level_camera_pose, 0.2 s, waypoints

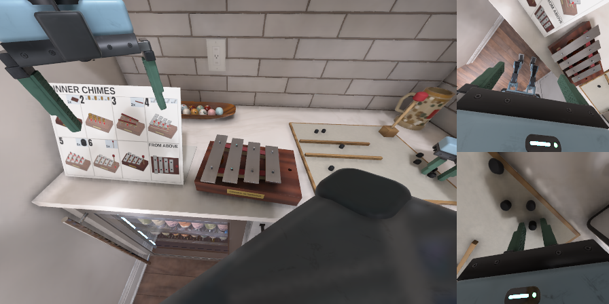R 690 411 310, 0 100 1, 77 1 -64, 30. L -166 120 211, 0 100 0, 86 0 51, 110. Base. Camera 438, 0 71 71, 100 0 0
R672603328500600501577501436030 L458530303500600500586500551110 B500500500

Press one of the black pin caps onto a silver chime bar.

R672603328500600501577501436007
